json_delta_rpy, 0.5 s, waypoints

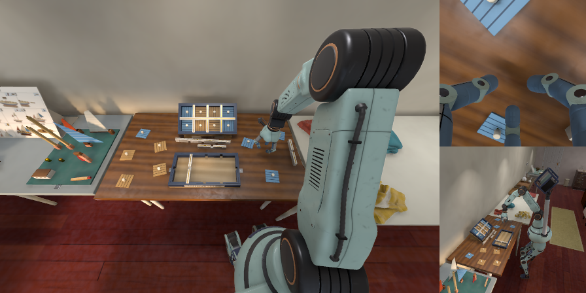R 424 -147 74, 0 2 -100, -29 -96 -2, 37, tips 0 -27 147, 23 14 146, -23 13 147. Base. Camera 43 193 713, 56 -14 -82, -24 -97 0

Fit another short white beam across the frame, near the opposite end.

{"arm": {"position": {"x": -6.5, "y": -185.2, "z": -17.8}, "rotation": {"roll": -0.9, "pitch": -0.2, "yaw": -1.5}, "thumb": {"thumb_x": 0.0, "thumb_y": 0.2, "thumb_z": -0.7}, "index": {"index_x": 0.1, "index_y": 0.0, "index_z": -0.1}, "middle": {"middle_x": -0.1, "middle_y": 0.0, "middle_z": -0.1}}}
